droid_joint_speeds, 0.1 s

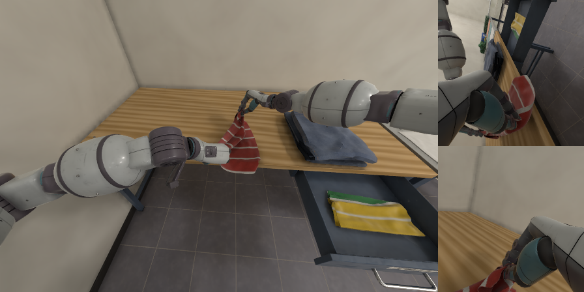R joints -56 142 68 81 100 -5 17, 947 -57 904, 21 50 -84, 83 36 42, 0, tips 20 44 154, 31 61 154, 6 63 155. L joints 81 51 -61 136 39 -59 -18, 618 53 890, 66 7 -75, -10 100 0, 0, tips 19 -52 154, 29 -65 155, 5 -64 155. Torso joints 377. Base. Head 5 45. Camera 235 7 1329, 70 6 -71, 9 -100 0

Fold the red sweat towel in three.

[-0.01, 0.00, 0.00, -0.01, 0.00, 0.01, 0.00, 1.00, 0.000, 0.000, 0.000, 0.000, 0.000, 0.000, 0.000, 0.000, 0.000, -0.02, 0.03, 0.00, -0.01, 0.00, 0.04, -0.02, 1.00, 0.000, 0.000, 0.000, 0.000, 0.000, 0.000, 0.000, 0.000, 0.000, 0.000, 0.000, 0.000, 0.00, 0.00, 0.00]
